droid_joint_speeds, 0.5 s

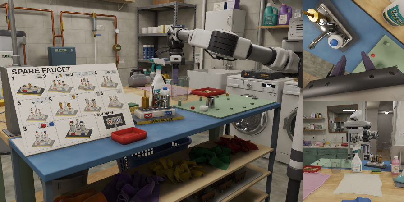R joints -80 102 82 96 77 97 109, 684 270 1034, -1 0 -100, 81 -58 -1, 46. Torso joints 650. Base. Camera -339 1082 1208, 82 -54 -21, -55 -84 1

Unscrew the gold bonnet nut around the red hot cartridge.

[0.02, 0.01, -0.01, -0.71, 0.08, 0.15, 1.12, 0.58, 0.000, 0.000, 0.000, 0.000]
